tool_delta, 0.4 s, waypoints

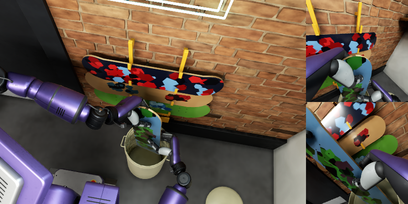R 81 1711 483, -83 31 46, 47 -4 88, 4, tips 21 57 216, 36 87 219, 7 87 218, -22 87 213, -48 106 190. L 52 1443 500, 60 77 -23, -35 -1 -94, 3, tips 30 -60 216, 33 -89 219, 8 -89 218, -21 -95 211, -48 -112 190. Camera 2493, 5 92 39, 100 -5 0

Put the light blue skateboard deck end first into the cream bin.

R481498512501497500496t509533489i499481492m500493496r501496498l500500500 L438499574502499499497t499474491i501523490m500505498r501500500l500500500
